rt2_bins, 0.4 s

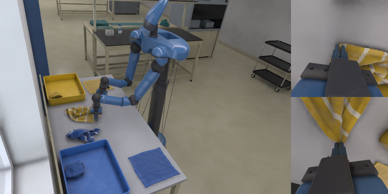R 478 -74 876, 21 3 -98, 72 -68 13, 5. L 571 127 840, 2 -1 -100, 94 -33 2, 7. Base. Camera 951 1563 2045, -43 -73 -54, -89 44 11

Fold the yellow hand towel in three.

0 140 124 138 110 129 170 237 127 132 152 122 110 139 243 128 128 128
